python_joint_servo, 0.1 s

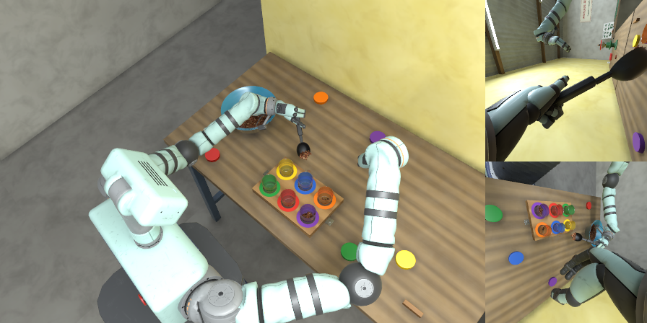R joints 82 54 -41 77 120 -104 -50, 618 -215 328, 61 -20 -77, -23 88 -41, 26, tips 13 20 104, 17 59 105, 4 59 105. L joints 49 23 -5 63 120 -57 -91, 685 125 196, 73 -48 -48, 4 73 -68, 0, tips 55 -81 67, 19 -34 51, 4 -36 46. Torso joints 266. Base. Camera 58 -500 1292, 26 49 -83, 76 -63 -13
right.servo_j([1.437, 0.938, -0.711, 1.341, 2.092, -1.820, -0.878])
right.gripper.move(0.026)
right.move_thumb(0.013, 0.020, 0.104)
right.move_index(0.017, 0.059, 0.105)
right.move_middle(0.004, 0.059, 0.105)
left.servo_j([0.850, 0.396, -0.089, 1.098, 2.092, -0.992, -1.593])
left.gripper.move(0.000)
left.move_thumb(0.055, -0.081, 0.067)
left.move_index(0.019, -0.034, 0.051)
left.move_middle(0.004, -0.036, 0.046)
torso.move(0.266)
base.move(0.000, 0.000, 0.000)

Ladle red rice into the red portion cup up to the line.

right.move_thumb(0.012, 0.020, 0.105)
left.servo_j([0.965, 0.280, -0.116, 0.933, 2.139, -1.092, -1.661])
left.move_thumb(0.054, -0.080, 0.067)
left.move_index(0.020, -0.036, 0.048)
left.move_middle(0.004, -0.039, 0.044)
